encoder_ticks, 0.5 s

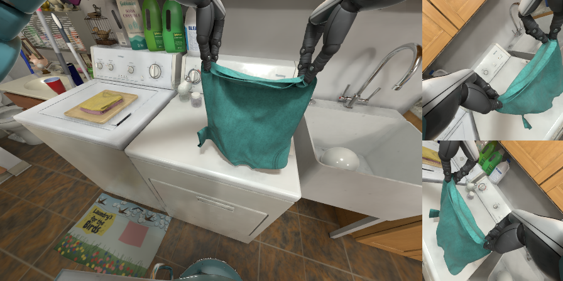R joints 124 42 -71 111 90 -99 59, 447 -155 1254, 0 0 -100, 99 17 0, 0, tips 16 38 125, 21 51 126, 8 52 126. L joints 122 23 -72 93 86 -90 48, 490 39 1254, 0 0 -100, -91 41 0, 0, tips 17 -37 125, 22 -52 126, 6 -43 123. Torso joints 300. Base. Camera 151 7 1357, 69 6 -72, 8 -100 0
3463,2531,1239,3307,3067,927,2723,0,16,38,125,21,51,126,8,52,126,3431,2314,1224,3106,3030,1019,2590,0,17,-37,125,22,-52,126,6,-43,123,300,0,0,2048

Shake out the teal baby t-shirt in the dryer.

3399,2498,1199,3308,2990,982,2744,0,19,75,106,19,27,113,5,40,119,3376,2364,1185,3131,2994,1082,2559,0,19,-74,107,18,-26,113,5,-37,119,300,0,0,2048
